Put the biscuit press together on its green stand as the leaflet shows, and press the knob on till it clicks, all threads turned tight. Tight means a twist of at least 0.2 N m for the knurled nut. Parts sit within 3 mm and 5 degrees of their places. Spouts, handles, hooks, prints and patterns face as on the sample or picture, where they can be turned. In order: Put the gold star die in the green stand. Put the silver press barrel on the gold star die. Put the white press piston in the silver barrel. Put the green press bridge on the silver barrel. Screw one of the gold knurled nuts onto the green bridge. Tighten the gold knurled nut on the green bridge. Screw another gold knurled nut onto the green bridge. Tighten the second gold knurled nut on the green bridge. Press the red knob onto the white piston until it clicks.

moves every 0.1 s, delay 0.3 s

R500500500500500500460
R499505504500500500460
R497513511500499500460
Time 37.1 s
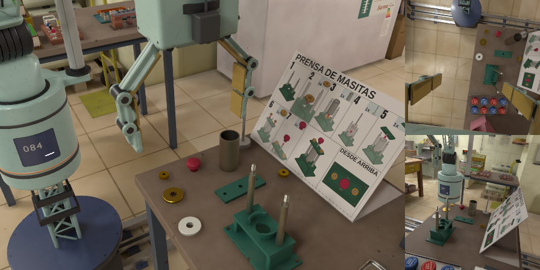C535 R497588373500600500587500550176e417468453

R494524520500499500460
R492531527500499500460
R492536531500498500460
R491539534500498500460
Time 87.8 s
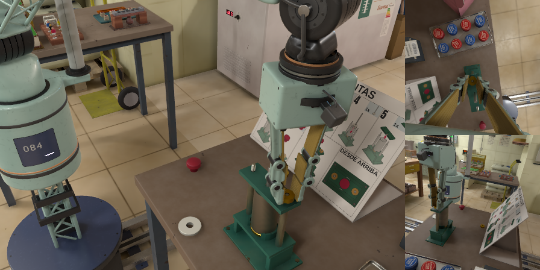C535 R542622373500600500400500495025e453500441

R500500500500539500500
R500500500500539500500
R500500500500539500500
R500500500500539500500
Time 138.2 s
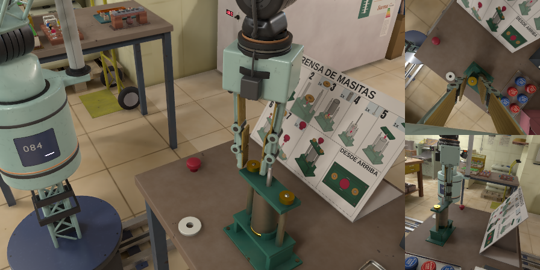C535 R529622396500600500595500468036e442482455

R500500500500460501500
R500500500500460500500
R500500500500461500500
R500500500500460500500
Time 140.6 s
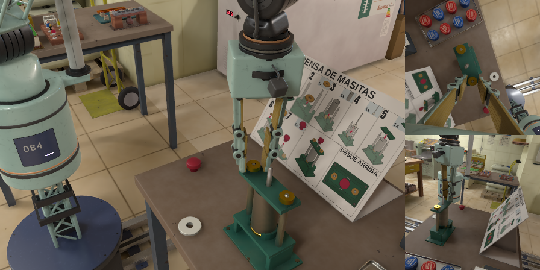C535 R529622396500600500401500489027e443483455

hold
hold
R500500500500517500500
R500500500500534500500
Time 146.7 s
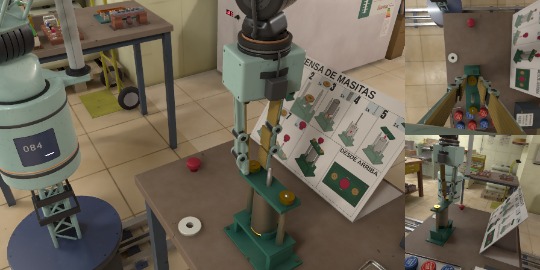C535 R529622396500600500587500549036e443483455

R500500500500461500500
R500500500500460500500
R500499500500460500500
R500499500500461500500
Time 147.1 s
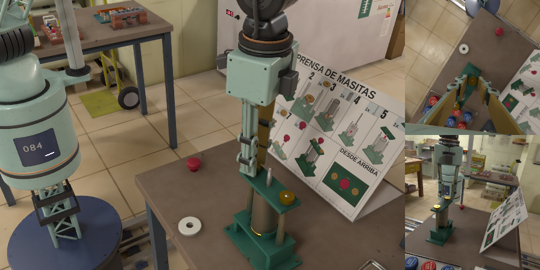C535 R529622396500600500543500590036e443483455

R500501500500461500500
R500500500500460500500
R500500500500460500500
R500500500500461500500
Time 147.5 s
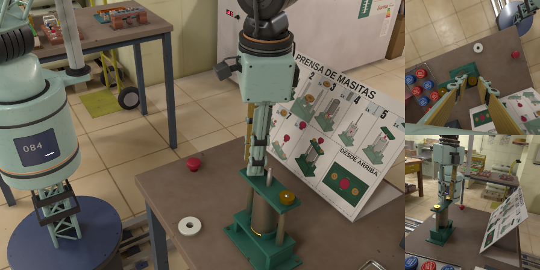C535 R529622396500600500483500599036e443483455

R500500500500461500500
R500500500500460500500
R500500500500460500500
R500500500500461500500
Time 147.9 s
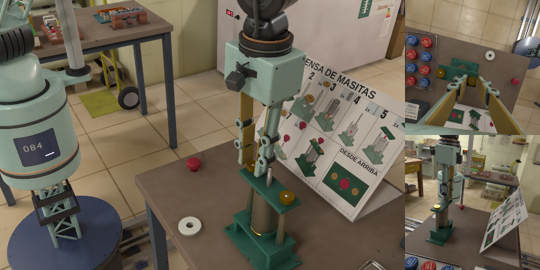C535 R529622396500600500430500571036e443483455

R500500500500461500500
R500500500500460500500
R500500500500460500500
R500500500500463500484
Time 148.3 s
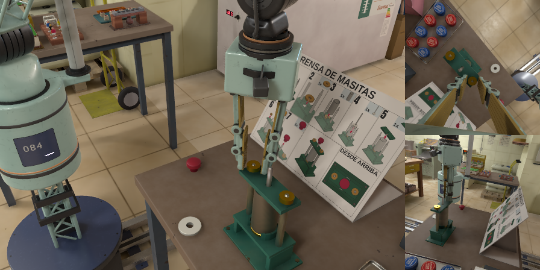C535 R529622396500600500402500518036e443483455

R500500500500476500500
R500500500500490500500
hold
hold
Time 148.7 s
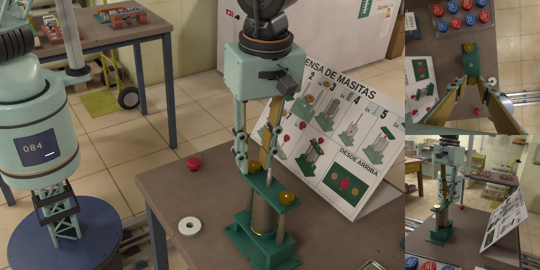C535 R529622396500600500408500462033e443483455

hold
hold
R500500500500517500500
R500500500500534500500
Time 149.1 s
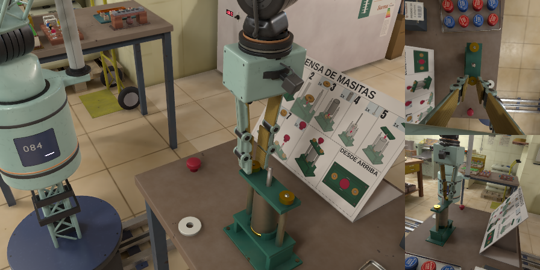C535 R529622396500600500409500458025e443483456

R500500500500540500500
R500500500500540500500
R500500500500540500500
R500500500500540500500
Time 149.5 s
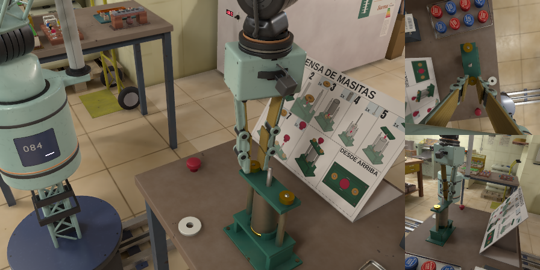C535 R529622396500600500401500490025e443483455

R500500500500540500500
R500500500500540500500
R500500500500539500500
R500500500500539500500
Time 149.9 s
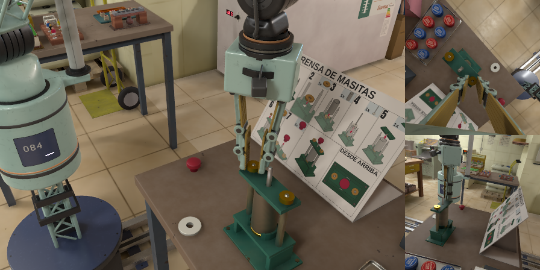C535 R529622396500600500413500550025e443483455

R500500500500540500500
R500500500500540500500
R500500500500540500500
R500500500500540500500
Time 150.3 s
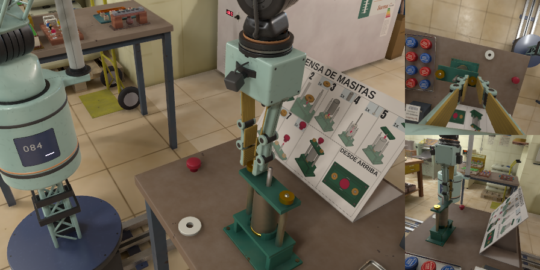C535 R529622396500600500457500590025e443483455

R500500500500540500500
R500500500500540500500
R500500500500539500500
R500500500500540500500
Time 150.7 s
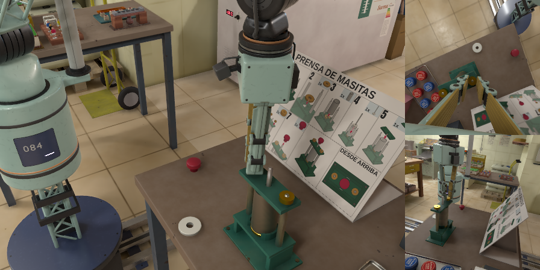C535 R529622396500600500518500598025e443483455

R500500500500540500500
R500500500500540500500
R500500500500540500500
R500500500500540500500
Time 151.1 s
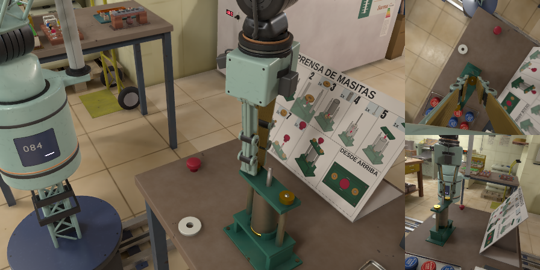C535 R529622396500600500571500570025e443483455

R500500500500539500500
R500500500500539500500
R500500500500540500500
R500500500500540500500
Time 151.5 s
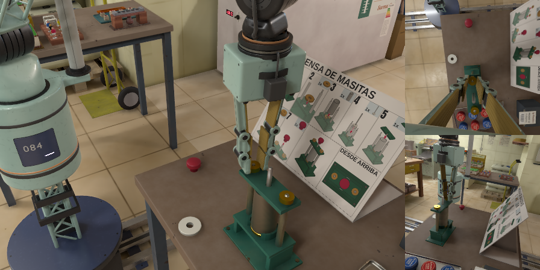C535 R529622396500600500599500516025e442482455

R500500500500540500500
R500500500500540500500
R500500500500540500500
R500500500500540500500
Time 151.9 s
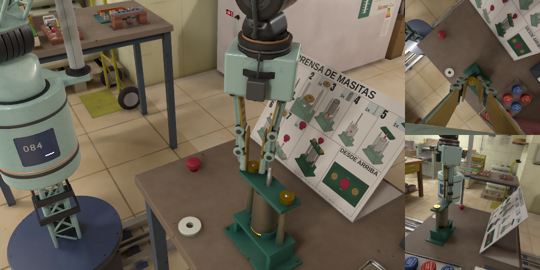C535 R529622396500600500590500456025e442482455

R500500500500540500500
R500500500500540500500
R500500500500539500500
R500500500500539500500
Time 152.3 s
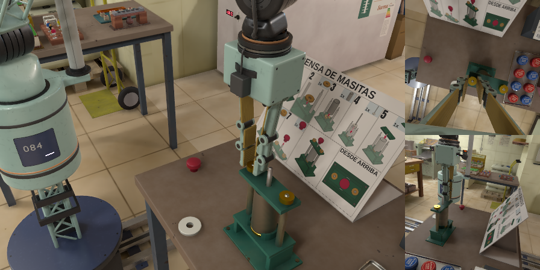C535 R529622396500600500548500412025e442482455

R500500500500540500500
R500500500500537500510
R500500500500523500500
hold
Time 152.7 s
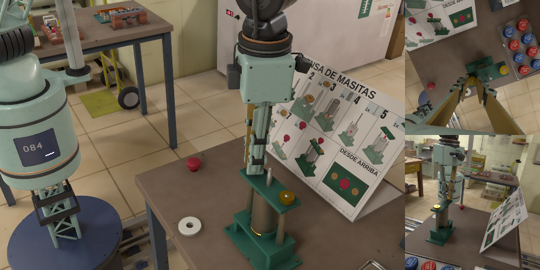C535 R529622396500600500489500401025e443482455

hold
hold
hold
hold
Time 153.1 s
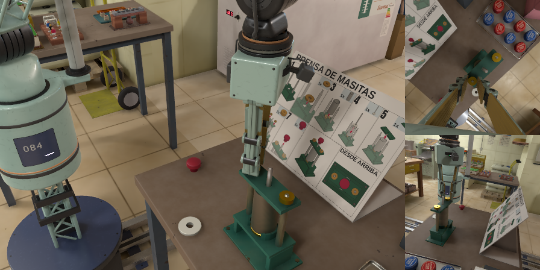C535 R529622396500600500461500408036e443482456

hold
R500500500500483500500
R500500500500466500500
R500500500500460500500
R500500500500460500500
R500500500500460500500
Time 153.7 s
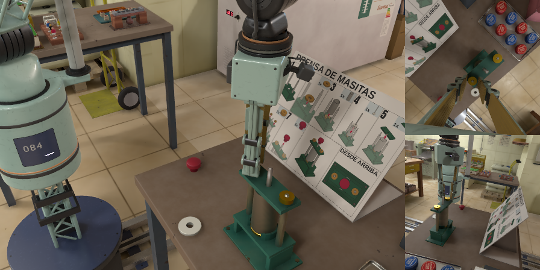C535 R529622396500600500479500402036e443482456

R500500500500461500500
R500500500500461500500
R500500500500460500500
R500500500500460500500
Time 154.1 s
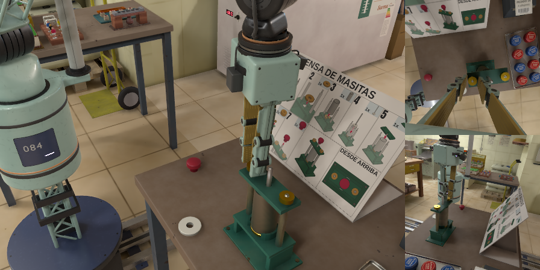C535 R529622396500600500539500408036e442482455

R500500500500460501500
R500500500500460501500
R500500500500461500500
R500499500500461500500
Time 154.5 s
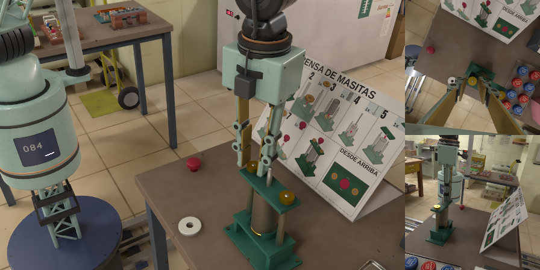C535 R528622396500600500585500447036e443483455

R500499500500460500500
R500500500500460500500
R500500500500460500500
R500500500500460500500
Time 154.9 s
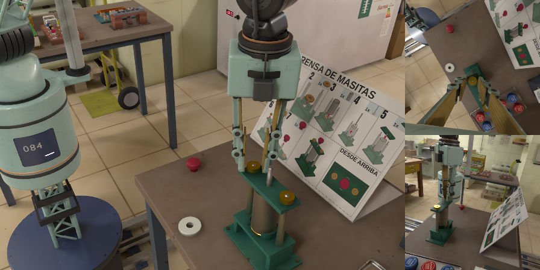C535 R529622396500600500600500506036e443482455

R500500500500461500500
R500500500500461500500
R500500500500460500500
R500501500500460500500
